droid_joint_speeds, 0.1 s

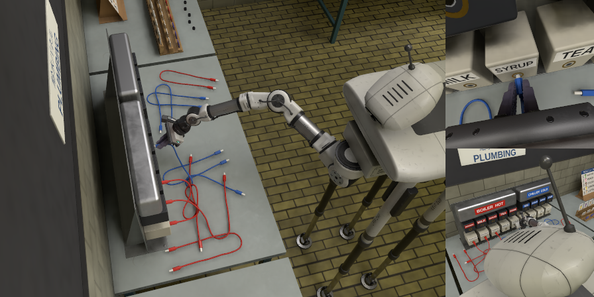R joints 66 107 -127 65 -35 23 -30, 887 -421 81, 71 -2 -71, -1 -100 2, 12. Torso joints 660. Base. Camera 939 706 1640, -17 -55 -82, -97 25 3

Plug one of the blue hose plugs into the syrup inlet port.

[-0.07, -0.06, 0.01, -0.15, 0.00, 0.07, -0.02, 1.00, 0.000, 0.000, 0.000, 0.00]
